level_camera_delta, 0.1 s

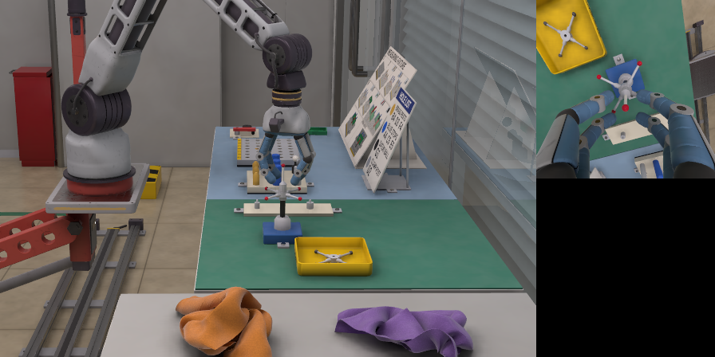R 41 523 1766, 0 100 -1, -96 0 29, 30, tips 19 -23 147, 18 23 147, -18 23 147, -18 -22 147. Camera 1534, 0 29 96, 100 -1 0

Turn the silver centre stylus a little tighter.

R500466500500499500500t500501500i500500500m500500500r500499500
